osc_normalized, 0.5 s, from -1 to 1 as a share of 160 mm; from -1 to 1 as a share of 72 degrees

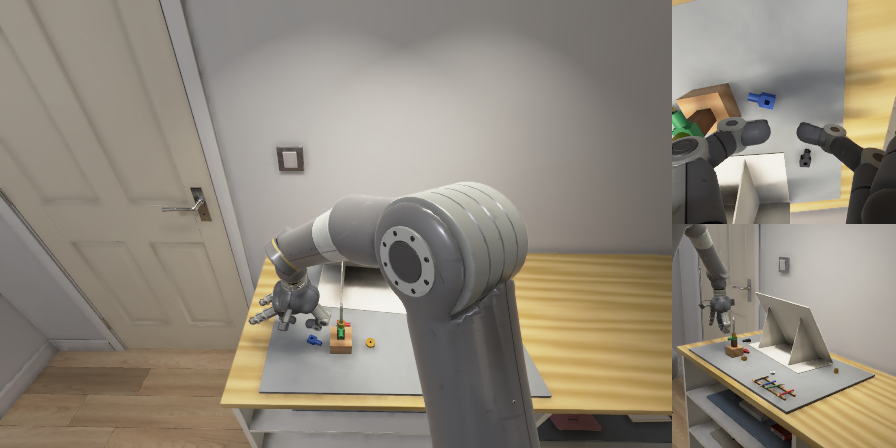R 469 337 897, 7 0 -100, 10 100 1, 26, tips 0 -26 158, 30 125 157, 0 23 160, -30 125 157. Base. Camera 26 170 1574, 80 12 -59, 15 -99 0

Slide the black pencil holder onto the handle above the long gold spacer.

[0.628, 0.204, -0.153, -0.008, -0.054, -0.025, 0.65, 0.000, 0.000, 0.000, 0.000, 0.000, 0.000, 0.000, 0.000, 0.000, 0.000, 0.000, 0.000, 0.000, 0.000, 0.000]
